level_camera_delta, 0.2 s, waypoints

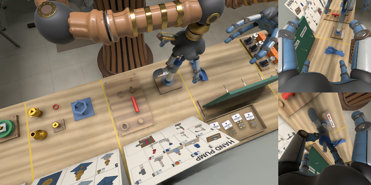R 196 578 350, -1 100 0, 81 1 59, 33, tips 0 -26 177, 115 0 177, 0 27 177, -116 0 177. L 483 536 410, -63 59 -51, -78 -53 35, 195, tips 0 110 179, 110 0 179, 0 -110 179, -110 0 179. Camera 816, 3 95 32, 100 -3 0

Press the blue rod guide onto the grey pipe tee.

R500507501500500500485t500527483i500500500m500461474r500500500 L501500499500500500500
